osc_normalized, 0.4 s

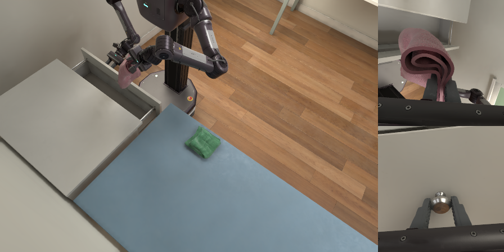R 354 -235 670, 97 0 -26, 0 -100 0, 34. L 423 106 1037, 0 -74 -67, 0 -67 74, 10. Base. Camera 979 786 1940, -44 -23 -87, -60 79 9

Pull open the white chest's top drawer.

[-0.122, 0.000, 0.001, 0.000, 0.000, 0.000, 0.59, 0.000, 0.000, 0.000, 0.000, 0.000, 0.000, 0.91, 0.000, 0.000, 0.000]
